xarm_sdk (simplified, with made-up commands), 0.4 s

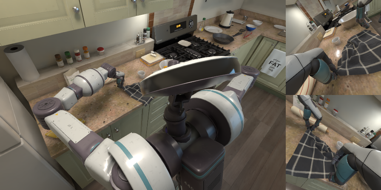R 582 -381 1004, -1 0 -100, 100 -3 -1, 34, tips 21 31 153, 29 85 154, 6 85 155. L 768 -149 974, 1 0 -100, -54 84 -1, 0, tips 20 -47 154, 30 -65 155, 3 -60 154. Base. Camera -66 287 1796, 55 -45 -71, -60 -80 4
right.set_servo_cartesian([582.4, -380.7, 1003.6, -179.5, 0.2, 88.5])
right.set_gripper_position(241)
right.move_thumb(21.5, 30.6, 153.3)
right.move_index(29.5, 84.6, 154.3)
right.move_middle(6.2, 85.0, 154.7)
left.set_servo_cartesian([768.1, -149.2, 974.3, -179.6, 0.6, -147.2])
left.set_gripper_position(0)
left.move_thumb(20.5, -47.3, 153.5)
left.move_index(30.0, -64.9, 155.0)
left.move_middle(3.3, -60.2, 154.3)
base.move(0.0, 0.0, 0.0)

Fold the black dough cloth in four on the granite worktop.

right.set_servo_cartesian([583.8, -374.8, 1003.5, -179.5, 0.2, 89.8])
right.set_gripper_position(242)
right.move_thumb(21.4, 30.7, 153.3)
right.move_index(29.4, 85.5, 154.7)
right.move_middle(6.2, 84.9, 154.7)
left.set_servo_cartesian([774.7, -136.1, 968.9, -179.6, 0.6, -145.4])
left.move_thumb(26.1, -82.6, 137.6)
left.move_index(28.5, -40.5, 143.1)
left.move_middle(6.7, -49.8, 148.4)
base.move(0.0, -0.1, 0.0)
